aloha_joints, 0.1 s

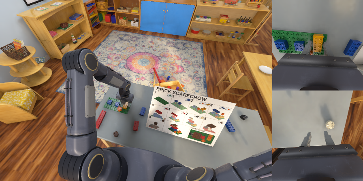R joints 45 36 -33 89 18 41 -76, 236 -630 60, 0 0 -100, -8 -100 0, 45. L joints -1 52 -2 99 -35 35 23, 479 181 27, -1 0 -100, -11 -99 0, 42. Torso joints 500. Base. Camera 47 14 767, 61 13 -78, 20 -98 0
[-0.017, 0.904, -0.029, 1.726, -0.606, 0.603, 0.409, 0.38, 0.785, 0.629, -0.568, 1.559, 0.307, 0.716, -1.322, 0.41, 0.500, 0.000, 0.000, 0.000]

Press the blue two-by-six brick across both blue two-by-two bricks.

[-0.019, 0.866, -0.018, 1.737, -0.594, 0.631, 0.398, 0.38, 0.785, 0.630, -0.567, 1.559, 0.307, 0.715, -1.322, 0.41, 0.500, 0.000, 0.000, 0.000]
